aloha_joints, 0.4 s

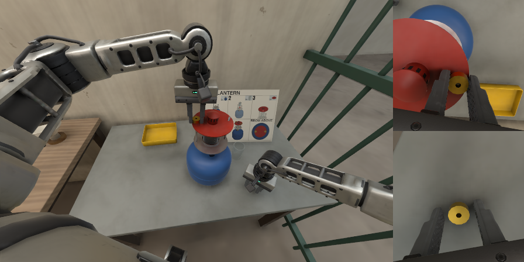R joints 58 32 -95 85 -116 67 -102, 418 -146 17, 0 0 -100, 31 95 0, 40. L joints 94 35 -84 102 -85 98 -97, 431 119 339, 0 0 -100, -26 97 0, 24. Torso joints 454. Base. Head 17 45. Camera 118 23 610, 68 20 -71, 29 -96 0
[1.642, 0.606, -1.465, 1.780, -1.480, 1.704, -1.694, 0.21, 1.016, 0.559, -1.664, 1.485, -2.033, 1.168, -1.779, 0.36, 0.454, 0.000, 0.000, 0.000, 0.293, 0.784]

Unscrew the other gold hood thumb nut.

[1.656, 0.613, -1.485, 1.780, -1.470, 1.687, -0.728, 0.18, 1.016, 0.558, -1.664, 1.483, -2.034, 1.167, -1.779, 0.36, 0.455, 0.000, 0.000, 0.000, 0.291, 0.783]
